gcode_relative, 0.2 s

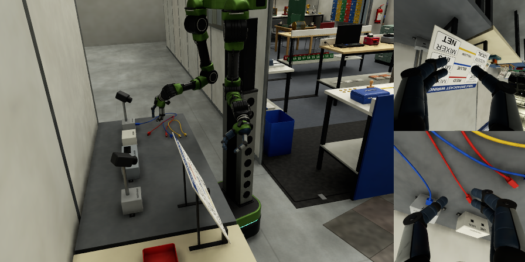R 402 -258 101, 30 -9 -95, -26 95 -17, 44, tips 0 -31 146, 12 30 147, -12 30 147. L 346 589 230, 76 31 -57, -37 93 0, 44, tips 0 31 145, 12 -30 146, -12 -30 147. Base. Camera 1042 1612 899, -41 -81 -42, -88 47 -3

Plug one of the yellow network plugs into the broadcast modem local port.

T1 G91 G1 X-11.0 Y22.0 Z-5.0 A-1.0 B2.5 C7.6 S44.2
T2 G91 G1 X0.0 Y0.0 Z0.0 A0.0 B0.0 C0.0 S44.0
